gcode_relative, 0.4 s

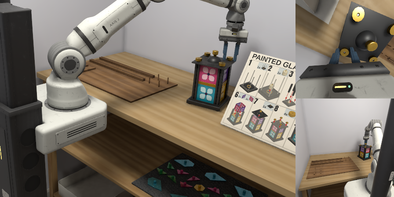R 680 -287 200, 0 0 -100, -58 82 0, 32. Base. Camera -669 -1005 626, 70 60 -39, 67 -74 6

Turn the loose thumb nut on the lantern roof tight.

G91 G1 X0.4 Y0.0 Z8.6 A0.0 B0.0 C0.0 S35.7
